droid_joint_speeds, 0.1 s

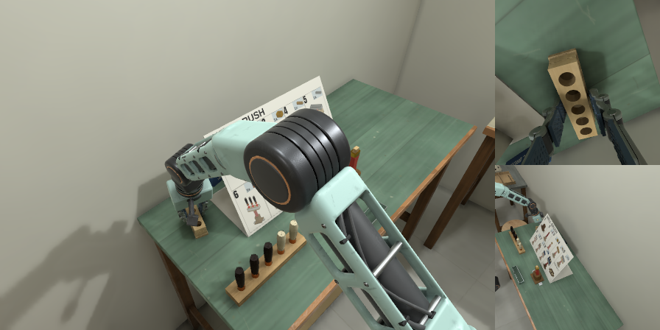R joints -3 45 -3 86 -7 30 24, 686 -26 34, 33 -10 -94, 31 95 0, 38. Torso joints 274. Base. Camera 139 224 751, 56 -47 -69, -68 -73 -5

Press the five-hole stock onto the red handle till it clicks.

[0.00, 0.00, 0.00, 0.00, 0.00, 0.00, 0.00, 0.86, 0.000, 0.000, 0.000, 0.00]
